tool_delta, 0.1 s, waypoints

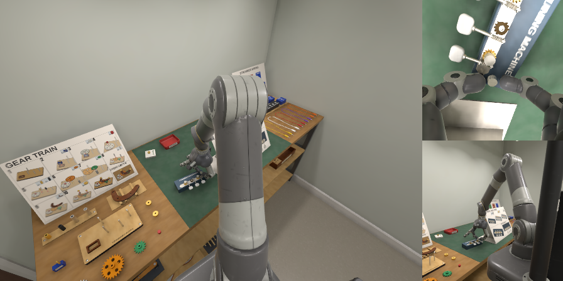R -53 727 584, -6 100 4, -78 -7 62, 18, tips 0 -21 158, 30 116 164, 0 19 160, -30 124 157. Base. Camera 766, 0 65 76, 100 0 0

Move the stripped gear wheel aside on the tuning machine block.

R507503476500500500501t500500500i500504497m500499500r500499500 B500500500
